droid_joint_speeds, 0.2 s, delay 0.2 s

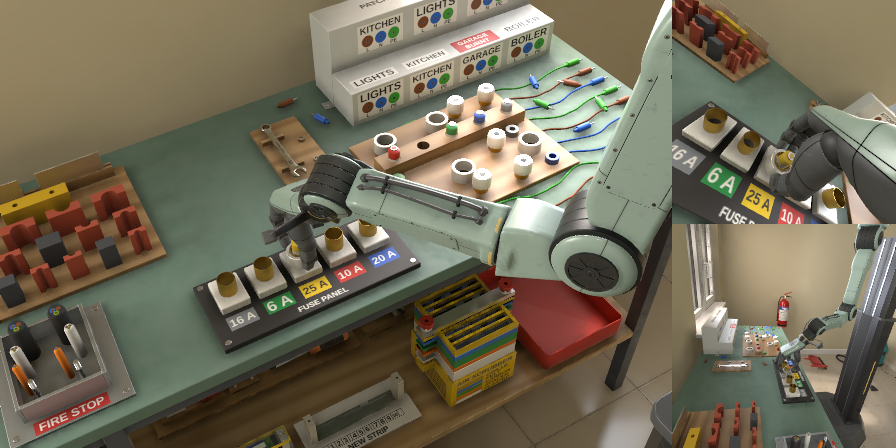R joints -35 1 89 -24 -62 43, 519 240 56, 0 0 -100, 100 -3 0, 40, tips 18 28 149, 31 87 150, 8 87 150, -13 52 67. Torso joints 832. Base. Camera -283 536 975, 64 -29 -71, -47 -88 -6

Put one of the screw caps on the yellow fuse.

[0.02, -0.02, 0.41, 0.09, -0.35, -0.20, 0.59, 0.005, -0.006, 0.000, 0.000, -0.006, 0.000, 0.000, -0.006, 0.000, 0.000, -0.010, 0.035, 0.000, 0.000, 0.000, 0.00]
